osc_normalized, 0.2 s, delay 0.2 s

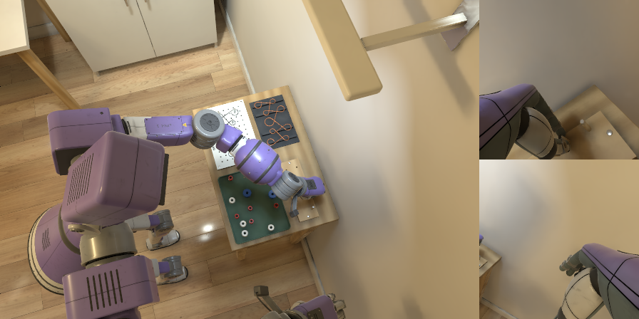R 473 -339 402, 0 0 -100, 100 0 0, 96, tips 15 -12 123, 21 106 124, 4 106 125, -13 107 122. L 650 -33 39, 0 0 -100, -100 -1 0, 0, tips 15 -35 125, 16 -55 126, 6 -43 74, -10 -40 66. Base. Camera 333 -258 1298, 9 32 -94, 96 -27 0

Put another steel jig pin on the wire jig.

[0.000, 0.000, 0.000, 0.000, 0.000, 0.000, -1.00, 0.000, 0.000, 0.000, 0.000, 0.000, 0.000, 0.000, 0.000, 0.000, 0.000, 0.000, 0.000, -0.010, 0.009, 0.100, 0.000, 0.000, 0.000, 1.00, 0.000, -0.020, -0.007, 0.004, 0.014, -0.005, 0.000, 0.000, -0.006, 0.000, 0.000, -0.006, 0.000, 0.000, 0.000]
